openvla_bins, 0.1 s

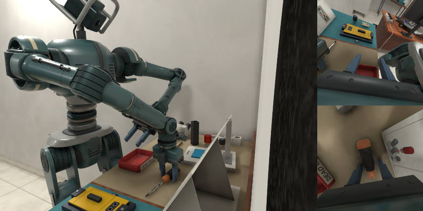R 40 271 731, 6 97 25, 79 11 -61, 45. L -108 149 797, -54 64 -54, -82 -24 52, 53. Base. Camera 418, -2 -98 -18

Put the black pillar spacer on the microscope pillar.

127 118 125 128 128 128 104 140 121 131 130 133 123 134 128 128 128
